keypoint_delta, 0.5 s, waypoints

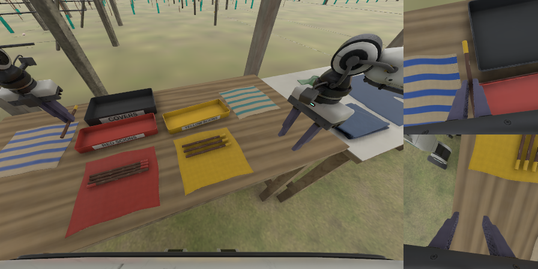R 296 353 286, 0 100 0, -34 0 94, 54. L -553 376 417, -6 98 20, 95 0 30, 11. Base. Head 0 49. Camera 465, 0 75 66, 100 0 0

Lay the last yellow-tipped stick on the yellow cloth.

L647492442523500484531500516 B500500500 E500500
